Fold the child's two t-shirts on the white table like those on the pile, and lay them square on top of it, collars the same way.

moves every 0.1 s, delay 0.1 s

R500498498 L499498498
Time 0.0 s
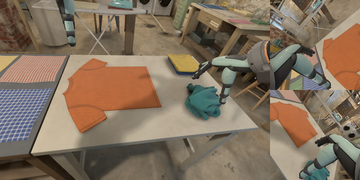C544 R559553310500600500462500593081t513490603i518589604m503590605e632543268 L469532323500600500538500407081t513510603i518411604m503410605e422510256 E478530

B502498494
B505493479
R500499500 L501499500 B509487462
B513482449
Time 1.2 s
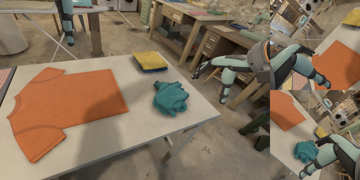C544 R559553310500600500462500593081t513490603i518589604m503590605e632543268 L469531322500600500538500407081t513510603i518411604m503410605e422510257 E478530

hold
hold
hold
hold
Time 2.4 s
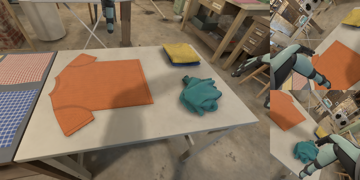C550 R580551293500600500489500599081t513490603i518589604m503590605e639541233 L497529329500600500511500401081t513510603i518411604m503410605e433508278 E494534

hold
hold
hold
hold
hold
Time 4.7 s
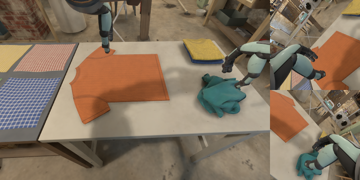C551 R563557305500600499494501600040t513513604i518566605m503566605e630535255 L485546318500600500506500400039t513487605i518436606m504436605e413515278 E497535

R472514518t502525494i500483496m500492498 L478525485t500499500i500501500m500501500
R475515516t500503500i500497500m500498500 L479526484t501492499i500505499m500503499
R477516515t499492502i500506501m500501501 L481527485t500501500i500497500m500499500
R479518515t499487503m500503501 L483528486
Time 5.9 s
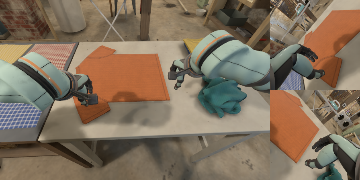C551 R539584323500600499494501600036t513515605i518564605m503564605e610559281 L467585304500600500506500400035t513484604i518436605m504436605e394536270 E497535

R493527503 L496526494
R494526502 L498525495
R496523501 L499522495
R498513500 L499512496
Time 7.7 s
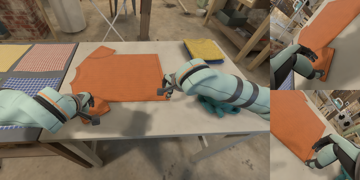C551 R536599324500600500494500600036t513515605i518564605m503564605e608571280 L465599301500600500506500400035t513484604i518436605m504436605e392547270 E497535

R501509498 L501509498
R501509498 L501508498
R502508499 L500508498
R501507499 L500507498
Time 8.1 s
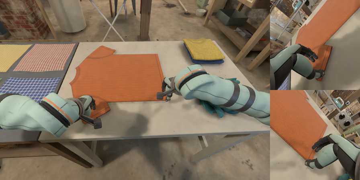C551 R537603324500600500494500600036t513515605i518564605m503564605e609574278 L465604301500600500506500400035t513484604i518436605m504436605e393550270 E497535

hold
R500500498 L500500499
hold
hold
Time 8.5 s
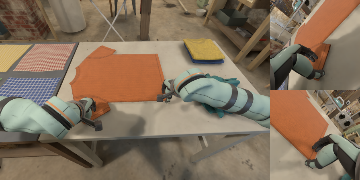C551 R537605324500600500494500600036t513515605i518564605m503564605e609574277 L465606301500600500506500400035t513484604i518436605m504436605e393551270 E497535

hold
hold
L500497499
L500497498
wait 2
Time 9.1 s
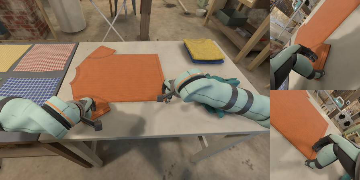C551 R537605324500600500494500600036t513515605i518564605m503564605e609574277 L465605301500600500506500400035t513484604i518436605m504436605e393551270 E497535

hold
R500500499 L501500499
R500501499 L501501499
R500502499 L500502499
R500502499 L500502499
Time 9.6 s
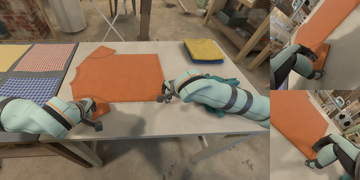C551 R537606324500600500494500600036t513515605i518564605m503564605e609575277 L465606301500600500506500400035t513484604i518436605m504436605e393552270 E497535

hold
L500499499
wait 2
R499500500 L500500500
R499501500 L500501500
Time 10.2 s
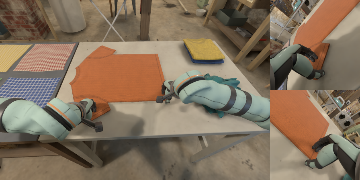C551 R537607324500600500494500600036t513515605i518564605m503564605e609575277 L465607301500600500506500400035t513484604i518436605m504436605e393552270 E497535

hold
R500500499 L500500499
hold
Lm500500501
Rt500505500i500497500m500498501 Lt500498500i500502500m500502500
R500500500t500508499i500495500m500496500 L500500500t500496500i500504500m500504500
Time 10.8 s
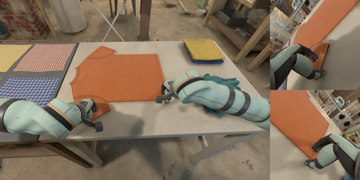C551 R537607324500600500494500600034t513516605i518563605m503563605e609576277 L465607301500600500506500400035t513484604i518437605m504437605e393553270 E497535

R500500501i500495500m500495500 L500500501t500496500i500504500m500504500
Rt500506500i500495500m500495500 Lt500496500i500504500m500504500
R500500500i500495500m500495500 L500499500t500497500i500504500m500504500
R500500500t500503500i500495500m500495500 L500499500t500497500i500504500m500504500
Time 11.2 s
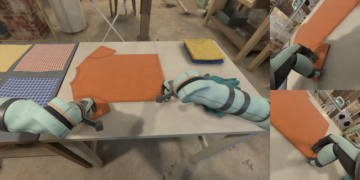C551 R537607325500600500494500600021t513524605i518558605m503558605e608576277 L465607302500600500506500400026t513480604i518441605m504442605e393553270 E497535

R500500501t500504500i500494500m500495500 L500500501t500497500i500504500m500504500
R500500501t500505500i500494500m500495500 Lt500497500i500504500m500504500
Ri500494500m500495500 L500499500t500496500i500504500m500504500
R500500500t500505500i500494500m500495500 L500499500i500504500m500504500
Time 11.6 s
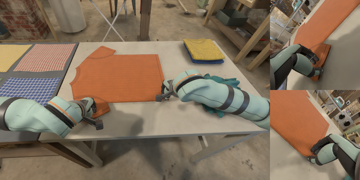C551 R537607326500600500494500600011t513529605i518552606m503552605e608576278 L465607303500600500506500400018t513476604i518446605m504446605e393553270 E497535

R500500501t500505500i500494500m500495500 L500499501t500496500i500504500m500504500
R500500501t500505500i500493500m500495500 Lt500496500i500504500m500504500
Rt500506500i500493499m500495500 L500499500t500496500i500504500m500504500
R500500500t499506500i500492498m500495500 L500499501t500496500i500505500m500504500
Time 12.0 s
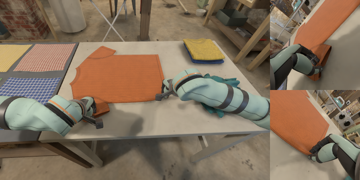C551 R537607326500600500494500600001t513532605i518546606m503546605e608576278 L465607303500600500506500400009t513472604i518450605m504451605e393552270 E497535

R500500501t499507499i500495499m500495500 Lt499496500i500505500m500504500
Rt500503499i500496499m500494500 Lt499496500i500505500m500505500
R501500500m500494499 Lt500495500i500505500m500505500
Rt501521493i498487495m501494497 Lt500495500i500506499m500505500
